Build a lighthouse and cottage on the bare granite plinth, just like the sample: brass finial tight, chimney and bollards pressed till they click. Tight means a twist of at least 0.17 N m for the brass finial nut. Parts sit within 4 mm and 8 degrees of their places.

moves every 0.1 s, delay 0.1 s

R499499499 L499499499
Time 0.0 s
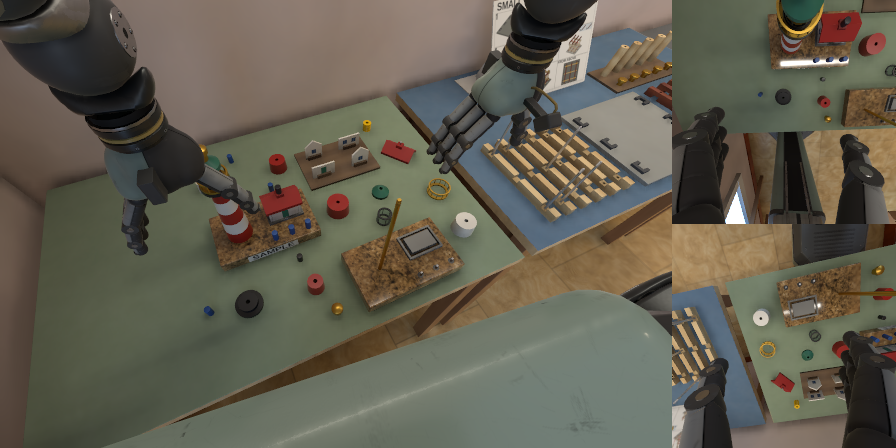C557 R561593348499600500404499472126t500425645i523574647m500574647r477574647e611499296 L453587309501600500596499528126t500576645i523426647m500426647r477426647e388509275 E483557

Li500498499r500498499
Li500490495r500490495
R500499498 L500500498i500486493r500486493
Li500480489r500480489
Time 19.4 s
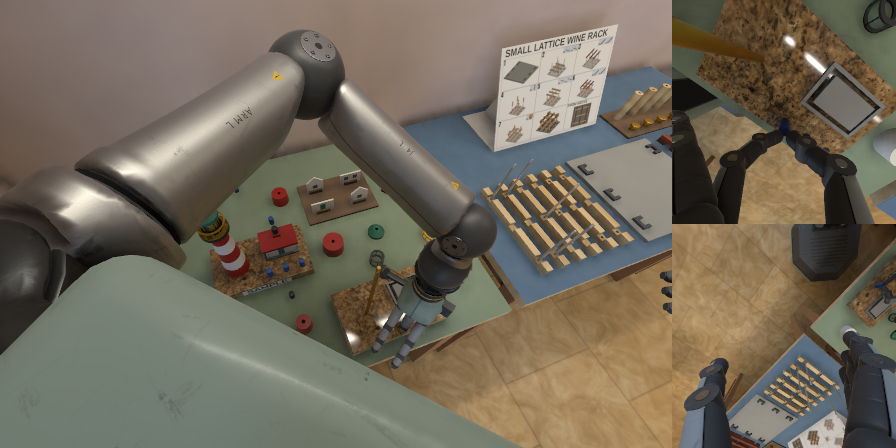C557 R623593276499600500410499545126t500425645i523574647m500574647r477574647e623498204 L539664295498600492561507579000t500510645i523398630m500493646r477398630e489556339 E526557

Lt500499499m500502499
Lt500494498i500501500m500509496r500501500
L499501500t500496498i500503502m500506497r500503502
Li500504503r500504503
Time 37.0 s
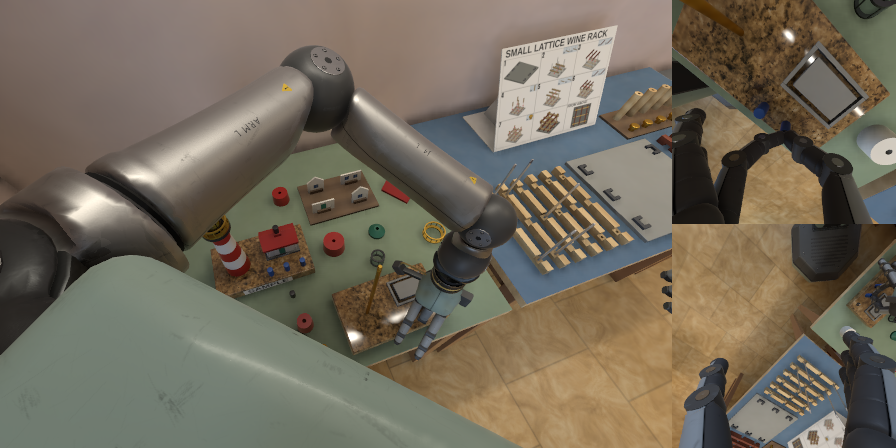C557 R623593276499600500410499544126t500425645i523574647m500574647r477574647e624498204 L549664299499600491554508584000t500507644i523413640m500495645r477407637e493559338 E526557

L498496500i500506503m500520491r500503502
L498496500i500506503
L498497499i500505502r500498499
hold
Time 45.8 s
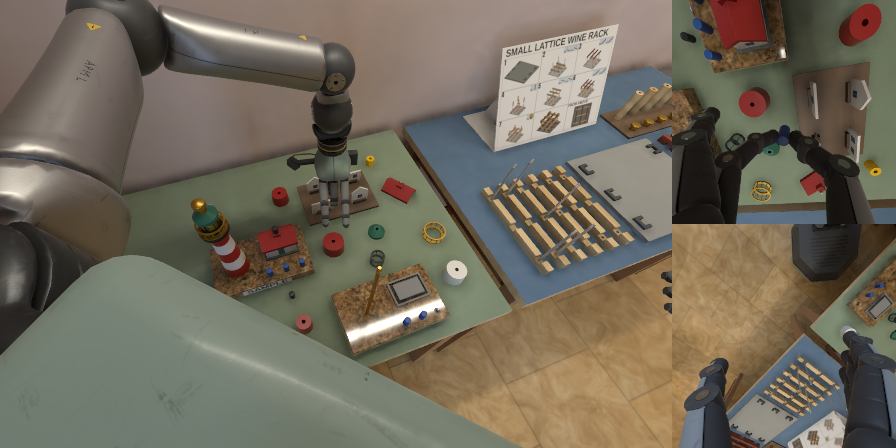C557 R623593276499600500410499545126t500425645i523574647m500574647r477574647e624498203 L505649361501600493496507600009t500514645i523422645m500487646r477412640e442547349 E526557

L546504459499512499500
L545505458499511500500
L544505458500510500500
L543506456500509499500
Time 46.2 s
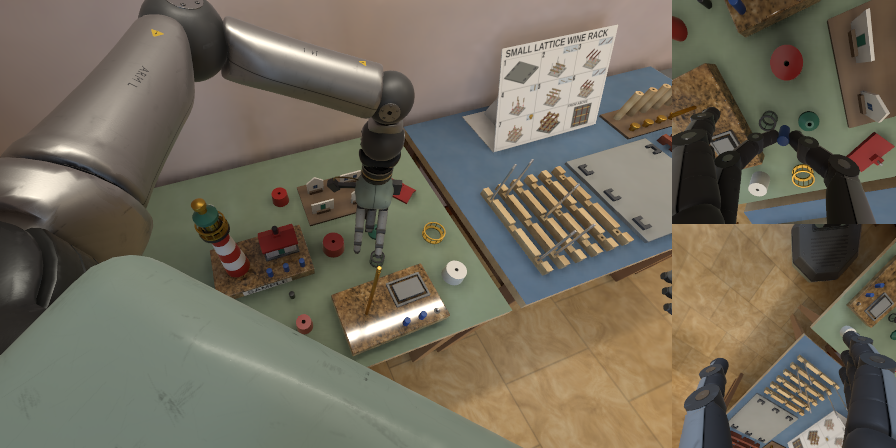C557 R623593276499600500410499545126t500425645i523574647m500574647r477574647e624498203 L525651343499600492514508599009t500514645i523422645m500487646r477411640e461551349 E526557

L541506454500507499500e546505490
L540507452500506500500
L538507452500505500500e551501483
L536509453500504499500e547500480
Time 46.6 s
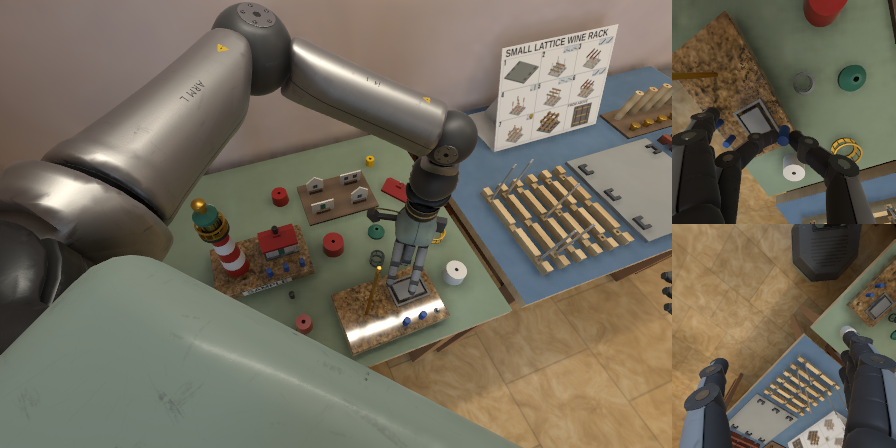C557 R623593276499600500410499545126t500425645i523574647m500574647r477574647e623498203 L541653326499600492523508597009t500514645i523422645m500487646r477411640e476552345 E526557

L534510453500504499500
L529511459500503499500
L521512470500502499500
L513512482
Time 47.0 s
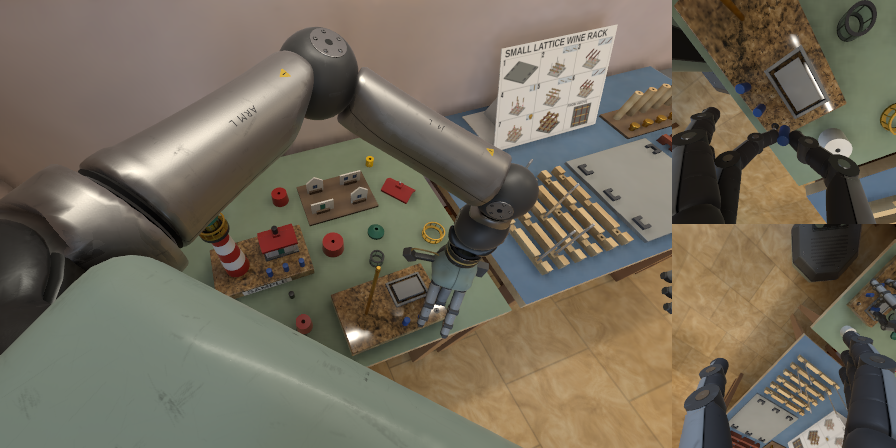C557 R622593276499600500410499545126t500425645i523574647m500574647r477574647e623498204 L557659305498600493529508595009t500514645i523422645m500487646r477411640e497556334 E526557

L504513493
L499510499
L498505500
hold
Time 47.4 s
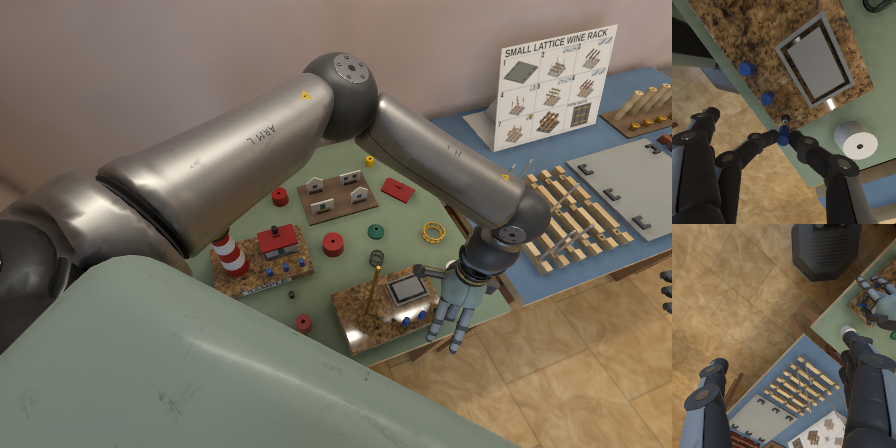C557 R622593276499600500410499545126t500425645i523574647m500574647r477574647e623498204 L559664302499600492530508595009t500514645i523422645m500487646r477411640e499559332 E526557

hold
hold
hold
hold
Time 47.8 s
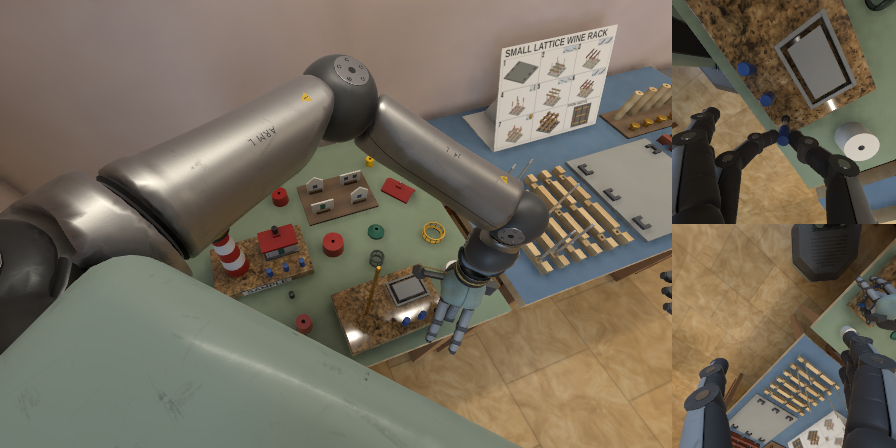C557 R622593276499600500410499545126t500425645i523574647m500574647r477574647e623498204 L559664302499600492530508595009t500514645i523422645m500487646r477411640e499559332 E526557

L497499500
hold
L498499500
hold
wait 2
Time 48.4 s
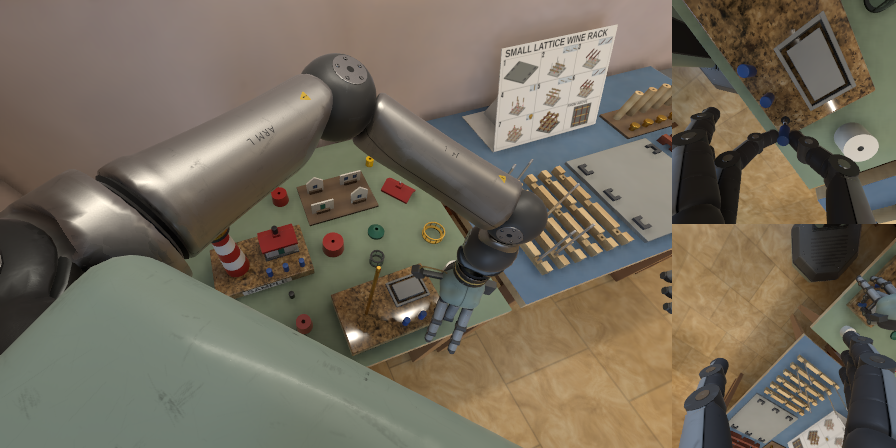C557 R622593276499600500410499545126t500425645i523574647m500574647r477574647e623498204 L559664302499600492530508595009t500514645i523422645m500487646r477411640e499559333 E526557

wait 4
L498500500
L495500500498500498500
L494501501497500497500
L496503501
L497504500
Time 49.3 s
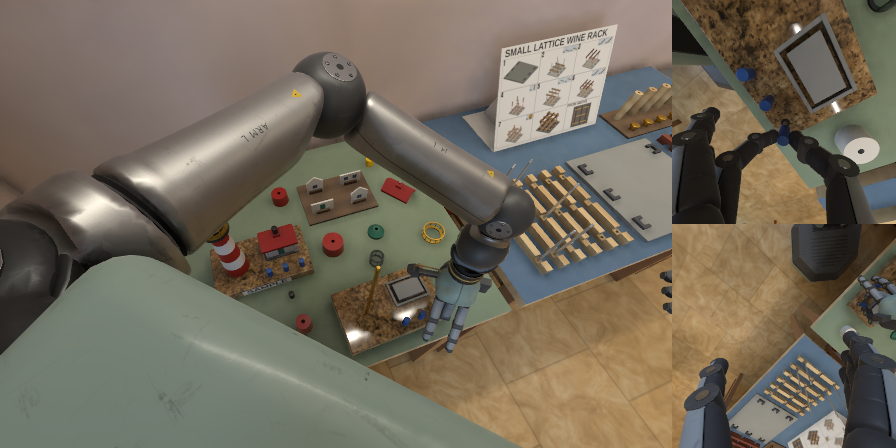C557 R622593276499600500410499545126t500425645i523574647m500574647r477574647e623498203 L558665302502599490530509595009t500514645i523422645m500487646r477411640e496560335 E526557

L499504499
L499504499
L499504499
L498505500
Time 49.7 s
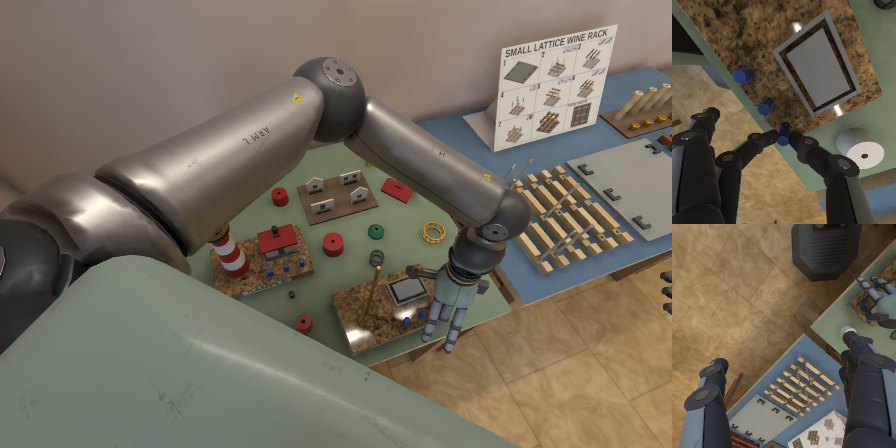C557 R622593276499600500410499545126t500425645i523574647m500574647r477574647e623498204 L558667302501599490530509595009t500514645i523422645m500487646r477411640e496562335 E526557

hold
L499501500
hold
hold
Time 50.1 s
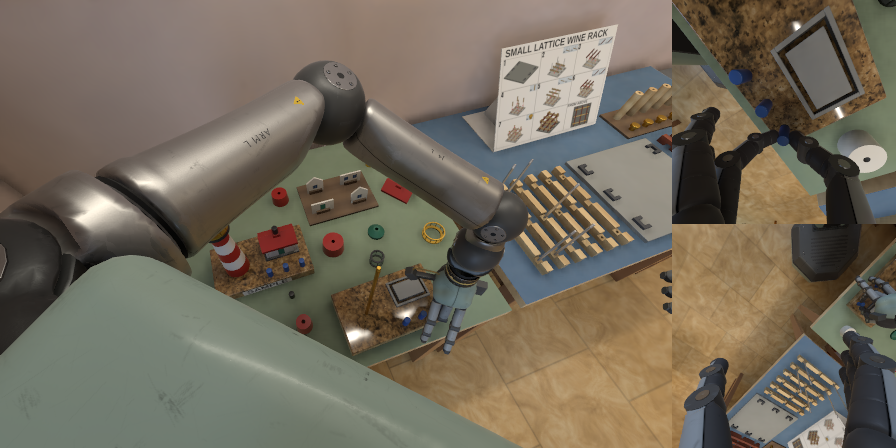C557 R622593276499600500410499545126t500425645i523574647m500574647r477574647e623498203 L558668302501599490530509595009t500514645i523422645m500487646r477411640e496562334 E526557

Lt500493497m500512495
Lt500497499m500505498
Lt500501500m500499500
L498498500
L499495500t500501500
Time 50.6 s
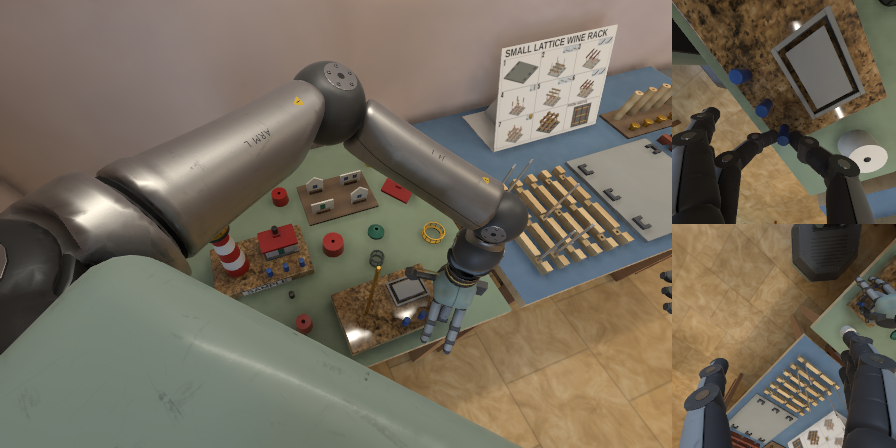C557 R622593276499600500410499545126t500425645i523574647m500574647r477574647e623498203 L558668302501599490530509595011t500515645i523422645m500486647r477411640e496562334 E526557

L499492500t500501500m500499500
L499489500501500499500t500502500m500498500
L500488500502500499500t500503500m500497500
L499492499i500498499m500498500r500499499
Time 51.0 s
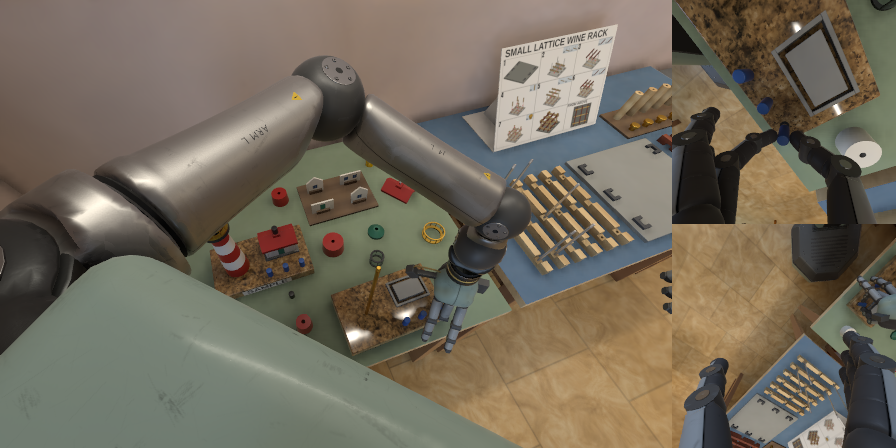C557 R622593276499600500410499545126t500425645i523574647m500574647r477574647e623498203 L558665303502600491530508595014t500516645i523422645m500484647r477411640e495560335 E526557

L499497499i500487493m500499500r500493495
Li500484491r500491493
Li500485491r500492494
Lt500498500i500485489m500502500r500489491
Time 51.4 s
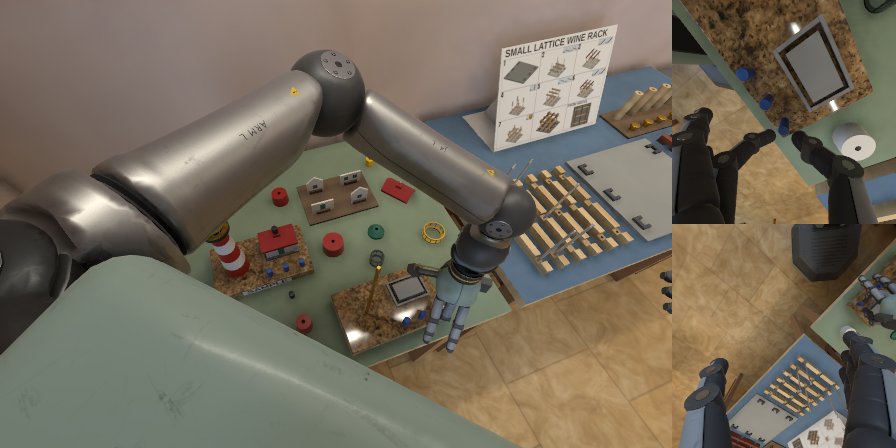C557 R622593276499600500410499545126t500425645i523574647m500574647r477574647e623498204 L558663302502600491530508595018t500518645i523410639m500483647r477407637e496559335 E526557

L498499500t500495500m500505500
Lm500505500
L499498500t500495500m500506500
Lt500495500m500506500
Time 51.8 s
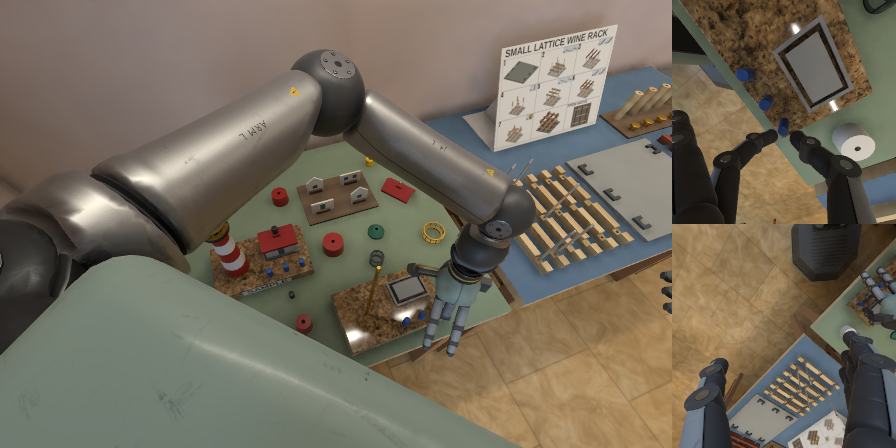C557 R622593276499600500410499545126t500425645i523574647m500574647r477574647e623498203 L558663303502600491530508595010t500514645i523398630m500487647r477398630e496559335 E526557

Lt500495500m500506500
Lt500495500m500506500
Lt500495500m500505500
Lt500497499m500504498
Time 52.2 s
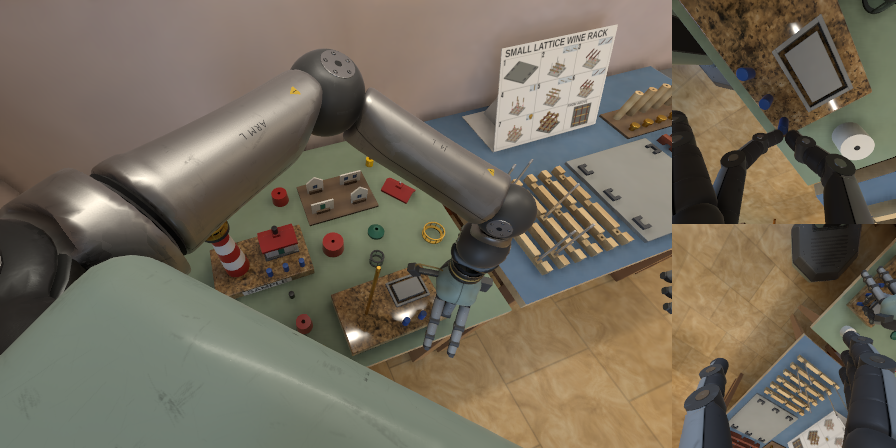C557 R622593276499600500410499545126t500425645i523574647m500574647r477574647e623498203 L558663303502600491530507595000t500510645i523398630m500493647r477398629e496559335 E526557

L498500499t500493497i500502501m500511495r500502501
L499501499t500493497i500507506m500511495r500507506
L499501500t500496499m500506498r500507506
L499501500t500496499i500506505
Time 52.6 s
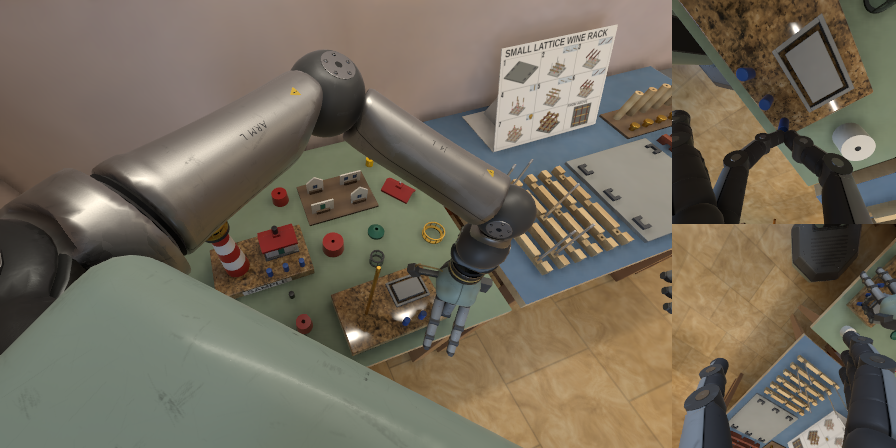C557 R622593276499600500410499545126t500425645i523574647m500574647r477574647e623498204 L558664303502600491530507595000t500508645i523402633m500495647r477404635e496560335 E526557

L498503500i500503502r500501500
L498505499t500497498i500501500
L499508500i500501500m500505498
L499511500i500503502
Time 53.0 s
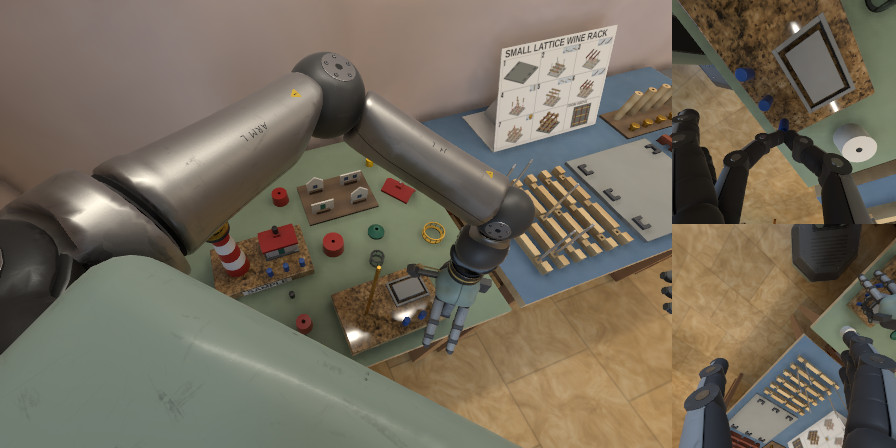C557 R623593276499600500410499545126t500425645i523574647m500574647r477574647e624498204 L558665303502600491530508595000t500509645i523406636m500495646r477408638e496560335 E526557

L499511500t500497498i500504503m500504499r500496497
Lt500495498i500502502m500507499r500495496
L499505501t500490495i500503502m500513495r500496497
L499500501t500486494i500505503m500518493r500499499
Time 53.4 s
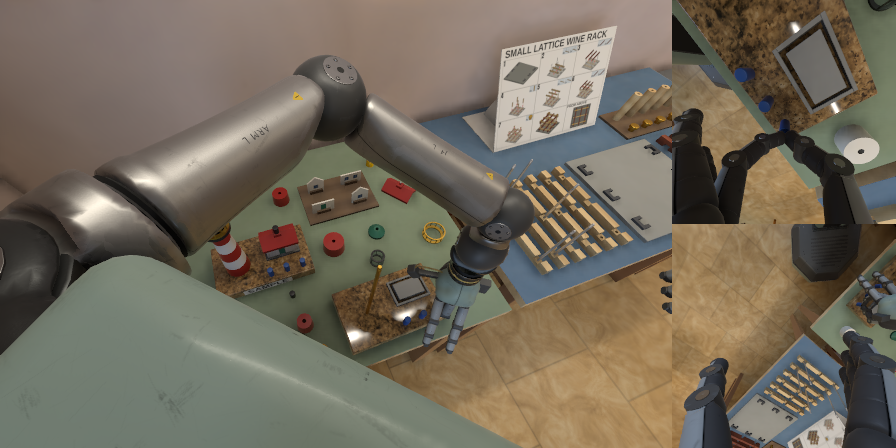C557 R623593276499600500410499544126t500425645i523574647m500574647r477574647e624499205 L559665303502600491530508595000t500509645i523408638m500496644r477408638e497561335 E526557

L499497501m500518492r500501500
L499494500i500506504m500519491r500502501
Li500507504
Lr500498499
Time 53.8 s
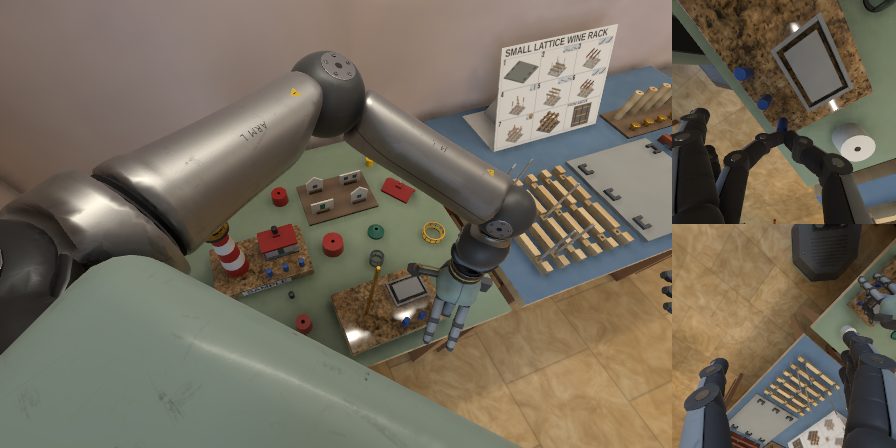C557 R622593276499600500410499545126t500425645i523574647m500574647r477574647e623498203 L558663303502600491530508595000t500507644i523414641m500495646r477413641e495560335 E526557

Li500503501r500497498
Li500502501
Li500503501
Ri500505498r500505498 Lt500488494i500503501
Ri500514493r500514493 Lt500489494i500503501m500518490
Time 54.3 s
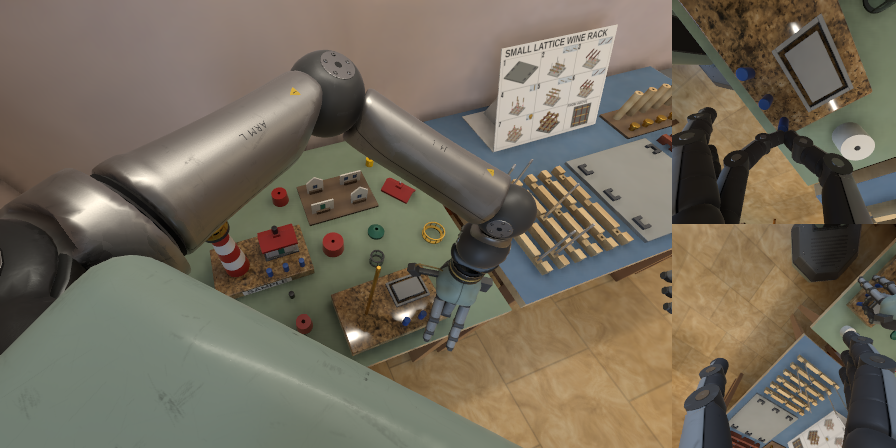C557 R622593276499600500410499545126t500425645i523574647m500574647r477574647e623498203 L558663303502600491530508595000t500507644i523420644m500495646r477414642e495560335 E526557

Ri500523487r500523487 L498499499
Lt500490494m500517491
Ri500513491r500513491 Lm500516491
Ri500510492r500510492 Lt500490494
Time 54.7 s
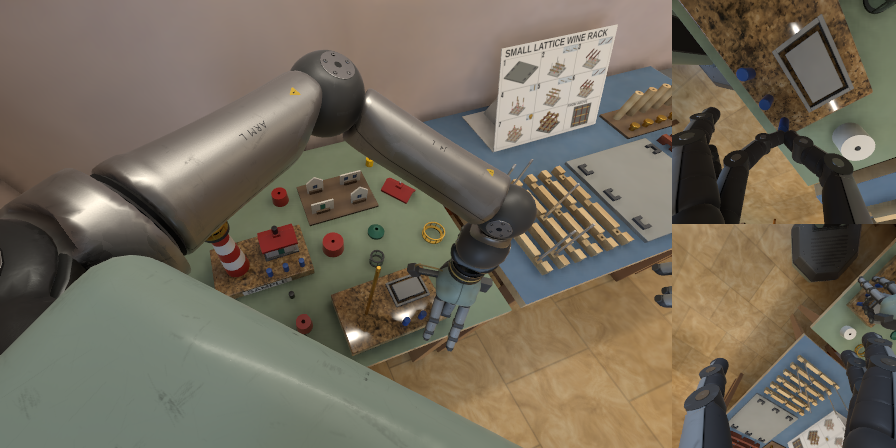C557 R622593276499600500410499545126t500425645i523595635m500574647r477595635e623498204 L558663303502600491530507595000t500508644i523422645m500496646r477414642e495560335 E526557

Lt500491494m500515491
hold
L499498500t500492495m500513492r500496497
L499493500t500502498i500494497m500501497r500493495
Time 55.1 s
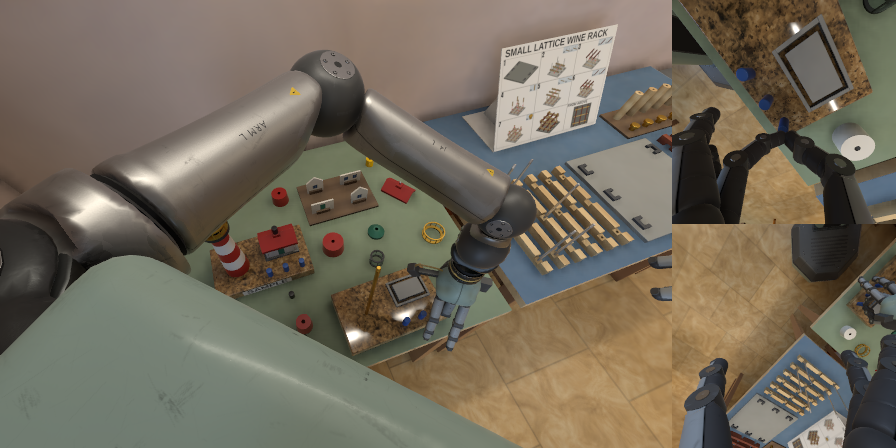C557 R622593276499600500410499545126t500424645i523602629m500574647r477602629e623498203 L558663303502600491530508595000t500508643i523422645m500496645r477414642e495560335 E526557

L498488503500498499500t500522502i500483491m500478503r500492494e497490503
L498483515499493496500t500534501i500482489m500462503r500486490
L497480529499486492500t500533501i500484489m500464503
L496478545499479488500t500522500i500493494m500477500
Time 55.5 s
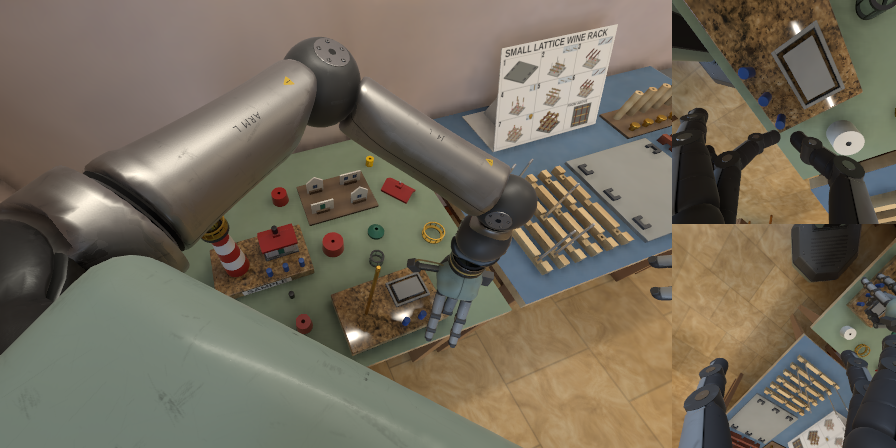C557 R622593276499600500410499545126t500424645i523602629m500574647r477602629e623498204 L558658307507599491523507597037t500528645i523406636m500474648r477408638e488555340 E526557

L495478555499475486500t500510500i500494495m500491499r500495496
L496478559500476486500t500503500m500498499r500496497
L496478559502479488500i500495496m500501500r500496496
L496479559502484491500t500499500
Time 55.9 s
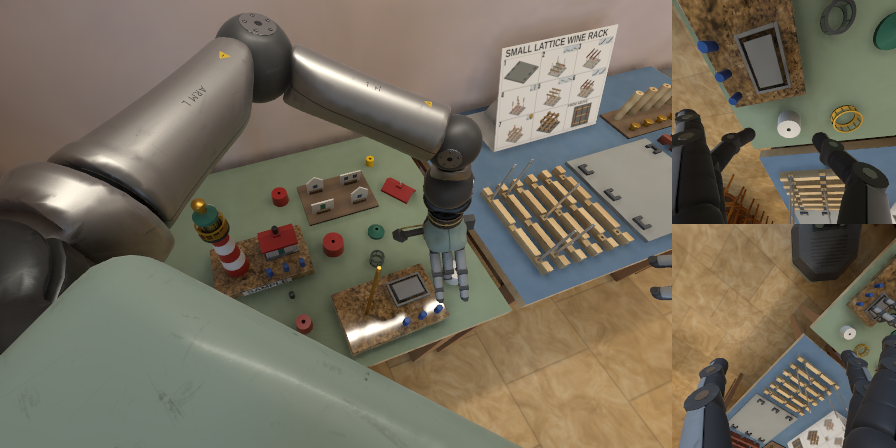C557 R623593276499600500410499544126t500424645i523602629m500574647r477602629e624498203 L558648331528596497490506599066t500542645i523403634m500459647r477401632e467554347 E526557

L497479560502488494500i500496496r500496496e478490504
L496480560502491496500t500499500i500496496m500501500r500498498e487489503
L495480561502491496500t500499500e490490502
L492482560503489495500t500499500
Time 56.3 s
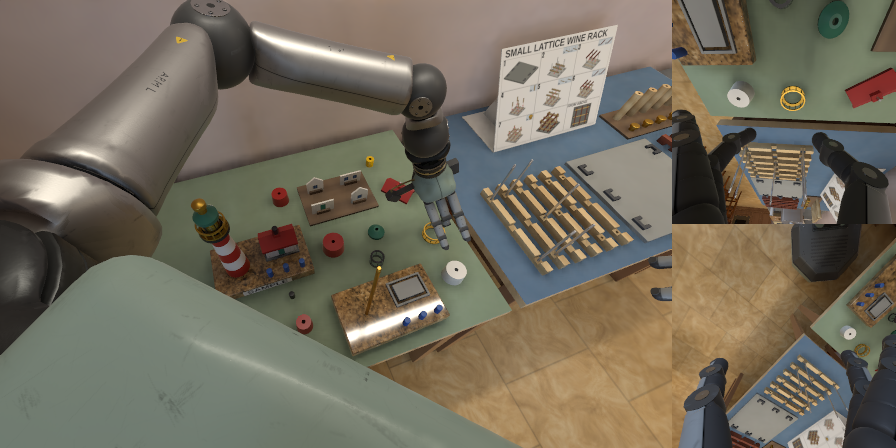C557 R623593276499600500410499545126t500424645i523602629m500574647r477602629e623498203 L557640355535593504474505596064t500542645i523402633m500460647r477401633e461551349 E526557

L492479561504486493500m500501500
L491481559505483492500t500498501r500498498
L492481556505481491500m500501500
L491482553506482491500t500499500
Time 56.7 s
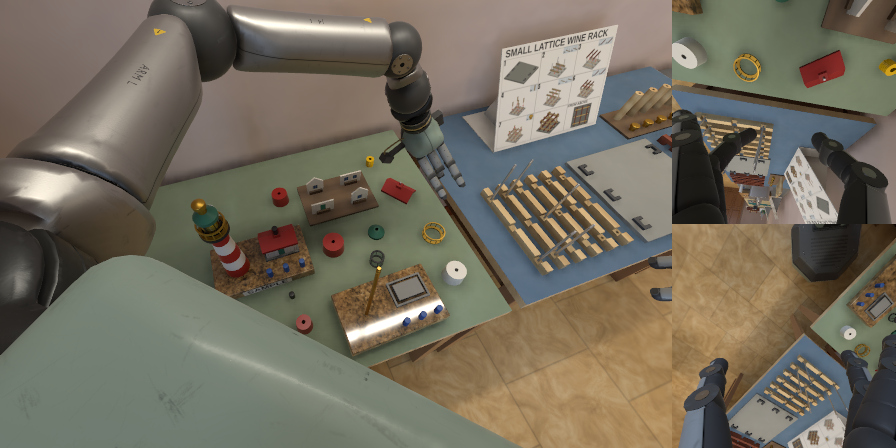C557 R623593276499600500410499545126t500424645i523602629m500574647r477602629e624499203 L555631384543589519453504588063t500541645i523402633m500461647r477403634e454550349 E526557

L493484547506485493500
L494488534505488495500
L497492520503493497500
L498496508502497499500
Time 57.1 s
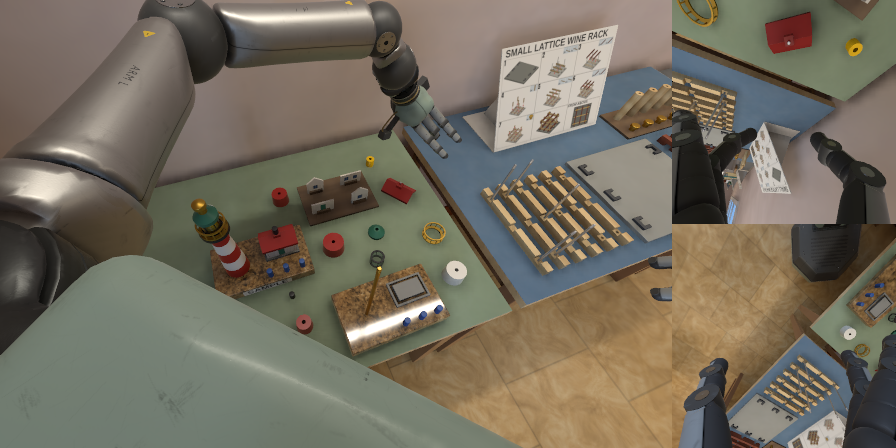C557 R623593276499600500410499545126t500424645i523602629m500574647r477602629e624499203 L552626403545583533436504576062t500540645i523402633m500461647r477404635e452550349 E526557

L499498501501499499500
hold
hold
hold
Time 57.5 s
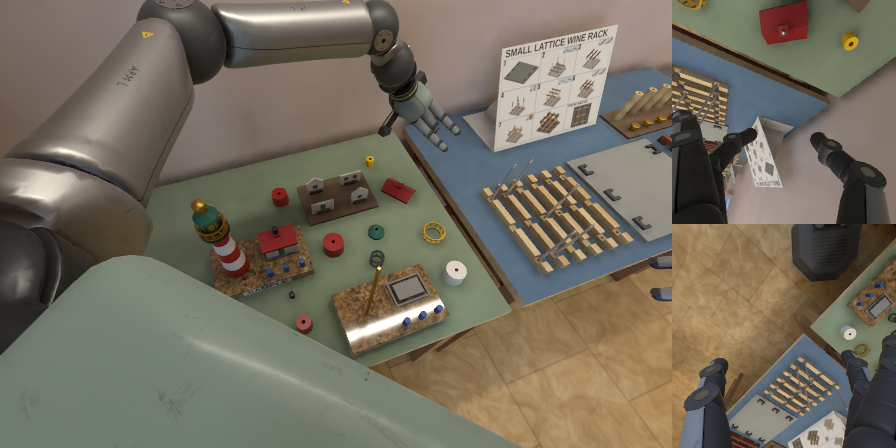C557 R623593276499600500410499545126t500424645i523602629m500574647r477602629e624499203 L552625404545582535434504575062t500540645i523402633m500461647r477404635e452550349 E526557

hold
hold
L500500498
hold
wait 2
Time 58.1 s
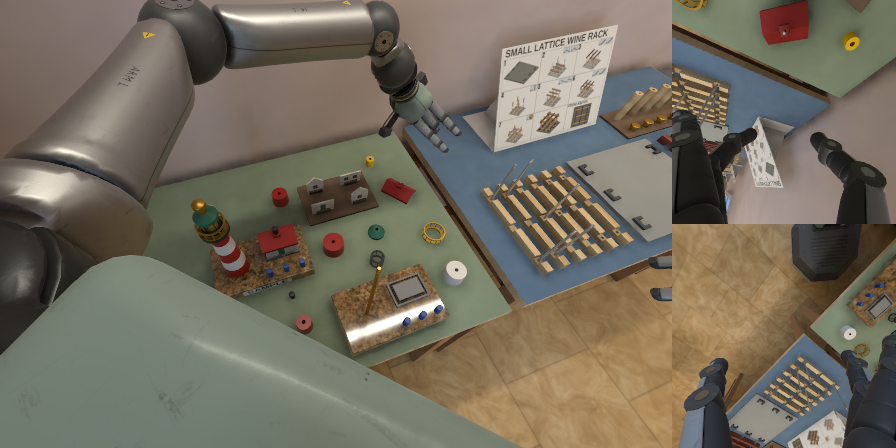C557 R623593276499600500410499545126t500424645i523602629m500574647r477602629e624499203 L552625404545582535435504575062t500540645i523402633m500461647r477404635e452551349 E526557

B500500503
B500500510
B500500522
B500500534
B500500544
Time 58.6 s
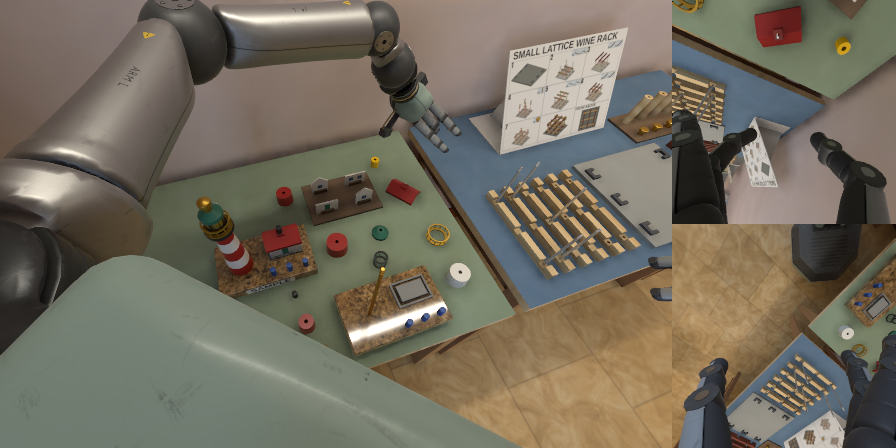C557 R623593276499600500410499545126t500424645i523602629m500574647r477602629e623499205 L552625404545582535435504575062t500540645i523402633m500461647r477404635e450551349 E526557

L497499500500500500500 B500500553
B499500561
B499500568
B500500575
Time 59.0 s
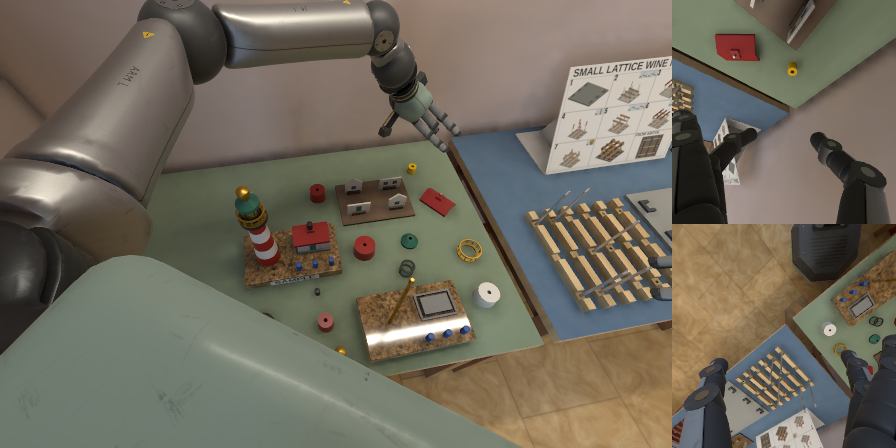C557 R623593276499600500410499545126t500424645i523602629m500574647r477602629e624499206 L552625404545582535434504575062t500540645i523402633m500461647r477404635e448550348 E526557

B500500578
B499500578
B499501579
B500500576
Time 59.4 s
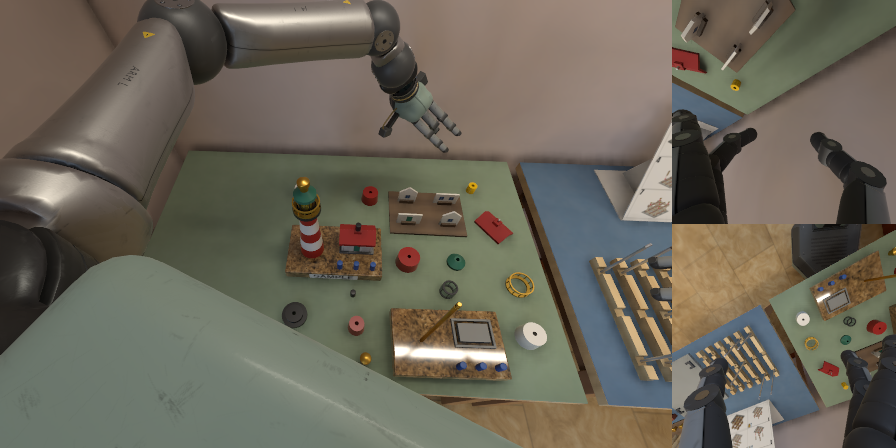C557 R623593276499600500410499545126t500424645i523602629m500574647r477602629e624498207 L552625404545582535435504575062t500540645i523402633m500461647r477404635e448550348 E526557

B500500572
B500500567
B500500560
B500500551
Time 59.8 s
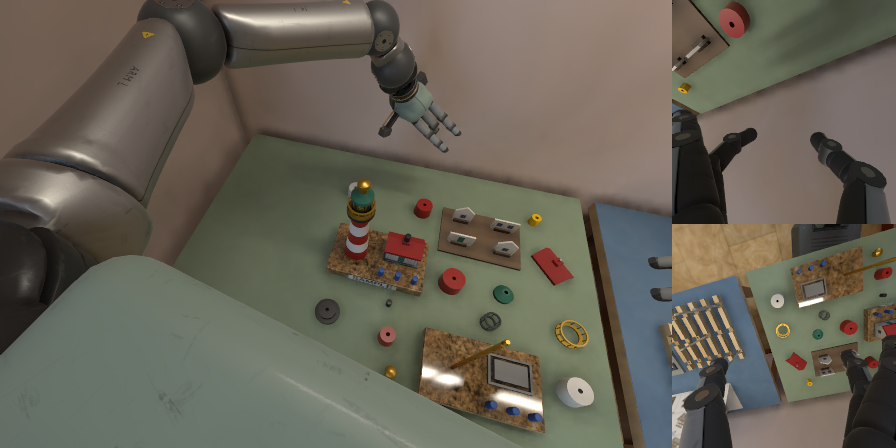C557 R623593276499600500410499545126t500424645i523602629m500574647r477602629e624498206 L552625404545582535435504576062t500540645i523402633m500461647r477404635e450550348 E526557

B500500542
B500500531
B499500519
hold
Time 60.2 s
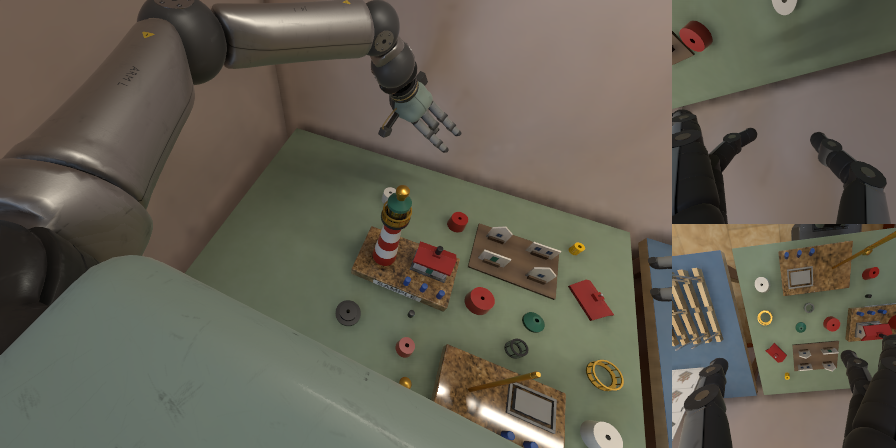C557 R623593276499600500410499545126t500424645i523602629m500574647r477602629e624498203 L552625404545582535435504576062t500540645i523402633m500461647r477404635e452550349 E526557

hold
hold
hold
hold
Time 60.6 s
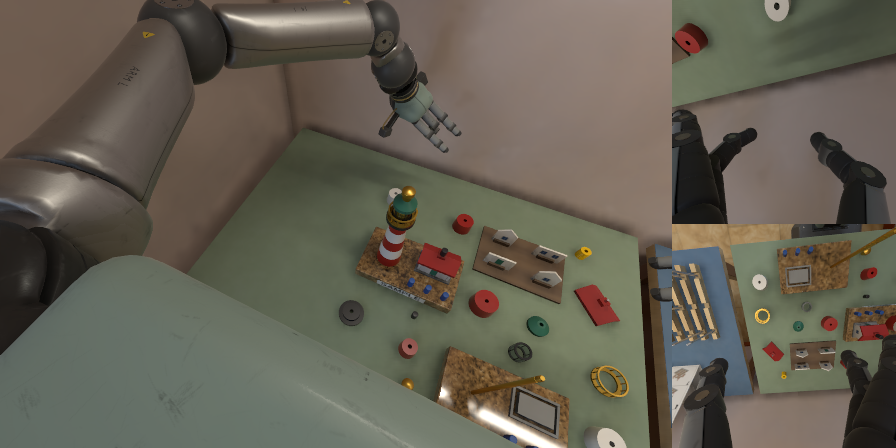C557 R623593276499600500410499545126t500424645i523602629m500574647r477602629e623499203 L552625404545582535435504576062t500540645i523402633m500461647r477404635e452550350 E526557

hold
hold
hold
hold
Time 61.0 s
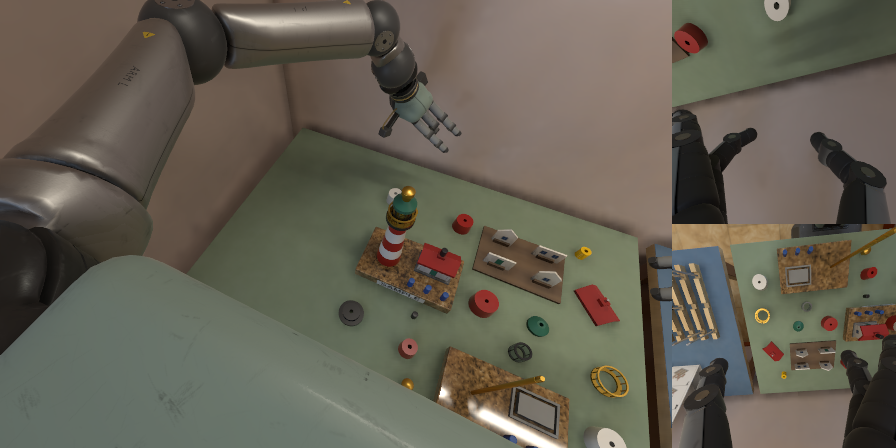C557 R623593276499600500410499545126t500424645i523602629m500574647r477602629e624499203 L552625404545582535435504575062t500540645i523402633m500461647r477404635e452550349 E526557

E492500
E469500
E436500
E402500
E380500
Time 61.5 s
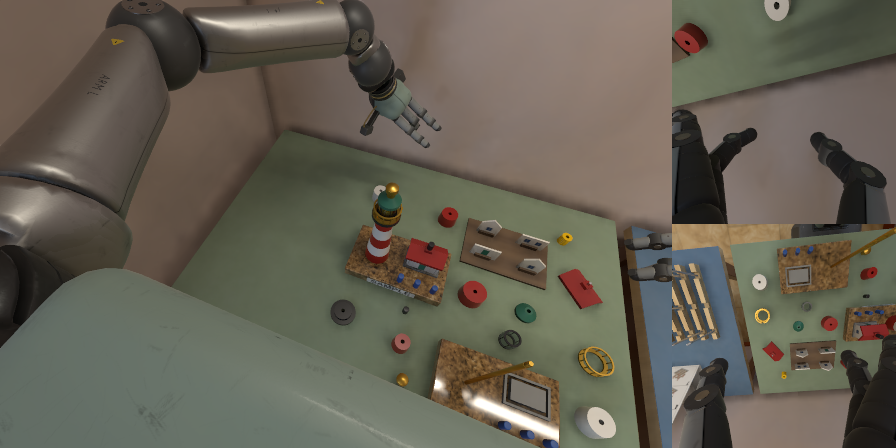C557 R614593295499600500405499530126t500424645i523602629m500574647r477602629e627499223 L525625410539582542423504564062t500540645i523402633m500461647r477404635e434550340 E517557

E373500
E383500
E410500
E446500
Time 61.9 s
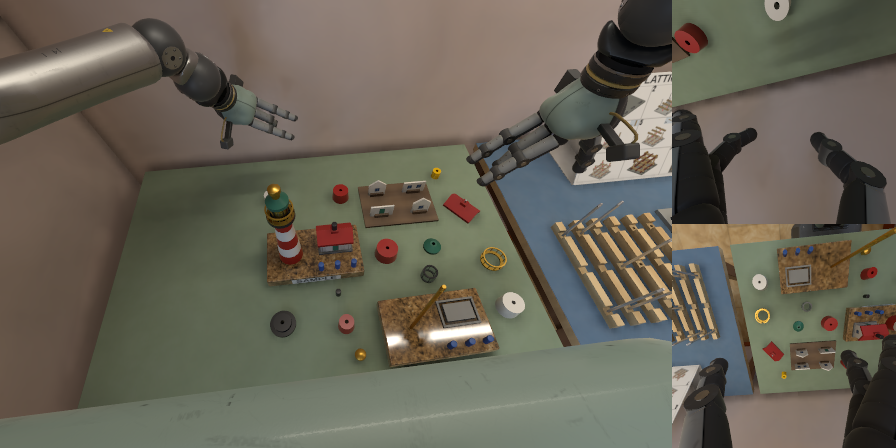C557 R574593340499600500401499484126t500424645i523602629m500574647r477602629e618499281 L442625403516582555403504523062t500540645i523402633m500461647r477404635e393550299 E490557

hold
hold
hold
hold
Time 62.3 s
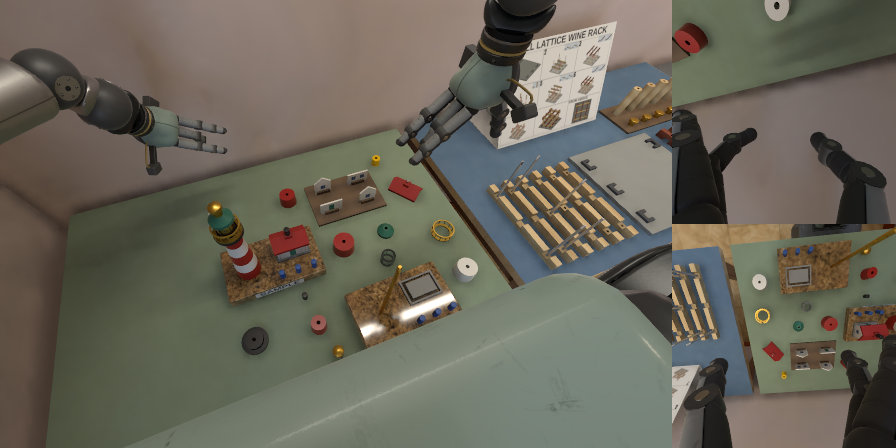C557 R553593352499600499406499465126t500424645i523602629m500574647r477602629e607499302 L411625389506582557400504504062t500540645i523402633m500461647r477404635e382550278 E479557

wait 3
R501499499
R503499500500502500500
R506499501501504501500
R509499501501506502500
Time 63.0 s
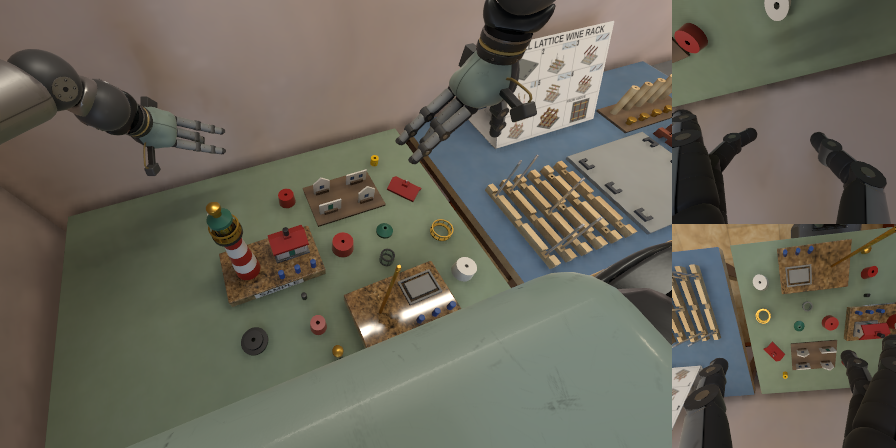C557 R554593352499600500405499468126t500424645i523602629m500574647r477602629e608499302 L411625389506582557400504504062t500540645i523402633m500461647r477404635e382550278 E479557

R512499502501507502500e507503494
R515499503501509503500e508502492
R517500504501510503500e511505492
R518501503501512504500e514509491
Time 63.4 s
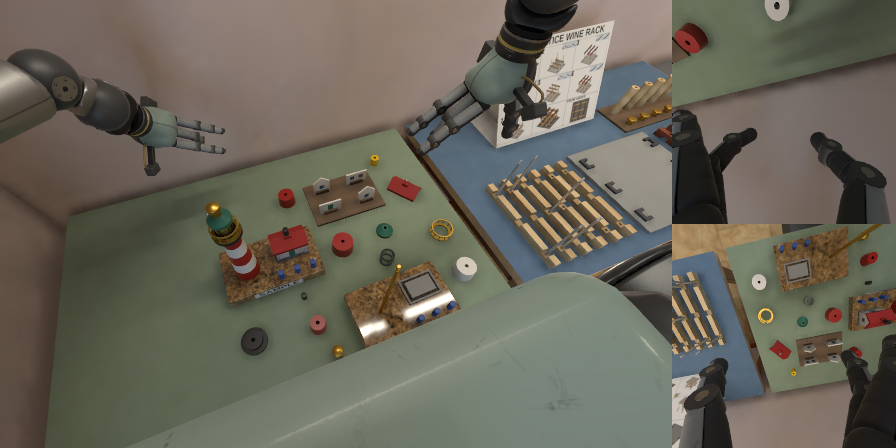C557 R559593354495600501402495479126t500424645i523602629m500574647r477602629e611501299 L411625389506582557400504504062t500540645i523402633m500461647r477404635e382550278 E479557

R520503503501513504500e515512490
R521505503501514505500e516514490
R521508502500515506500e517516490
R520510501499515507500e517519490
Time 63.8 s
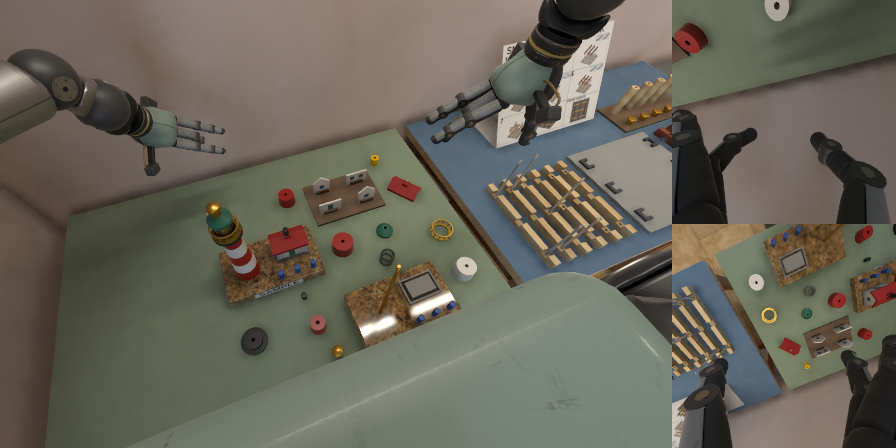C557 R569596356487599504401487501126t500424645i523602629m500574647r477602629e621508292 L411625389506582557400504504062t500540645i523402633m500461647r477404635e382550278 E479557

R519513500499516507500e516522491
R516516500498516507500e516524492
R512520499497516508500
R509523498496516509500
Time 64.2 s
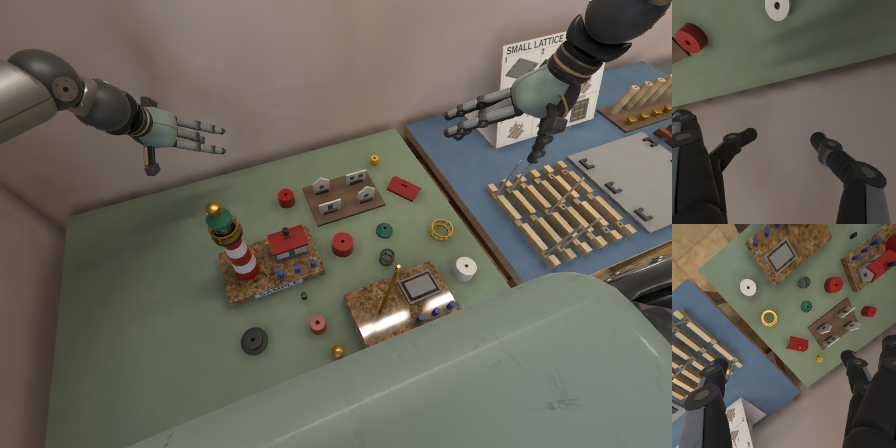C557 R576603357476597505406476525126t500424645i523602629m500574647r477602629e628519288 L411625389506582557400504504062t500540645i523402633m500461647r477404635e382550278 E479557

R504526498495515509500e512534499
R498528498495513509500e509536503
R492530498494512508500e507538506
R486531497493511508500e503540510
